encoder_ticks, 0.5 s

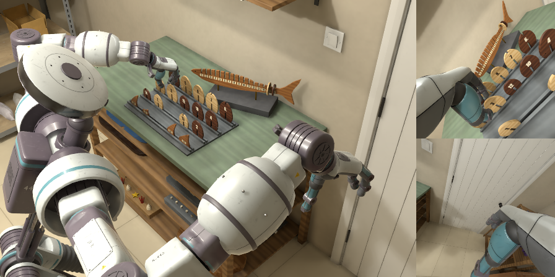R joints 33 109 20 98 105 -74 15, 616 -560 516, 0 0 -100, 100 0 0, 119, tips 21 -14 152, 30 130 154, 6 130 155. L joints 94 96 -73 121 51 -59 41, 596 589 145, 1 27 -96, -99 -13 -5, 31, tips 21 -32 153, 29 -84 154, 6 -83 155. Torso joints 421. Base. Camera 57 -1144 1360, 29 70 -65, 91 -41 -3
2424,3291,2275,3168,3238,1204,2220,119,21,-14,152,30,130,154,6,130,155,3121,3142,1215,3425,2623,1379,2519,31,21,-32,153,29,-84,154,6,-83,155,421,0,0,2048

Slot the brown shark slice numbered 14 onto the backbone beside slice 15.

2422,3292,2275,3168,3237,1205,2220,119,21,-14,152,30,130,154,6,130,155,3111,3227,1139,3443,2545,1416,2611,31,22,-32,153,29,-84,154,6,-83,155,422,0,0,2048
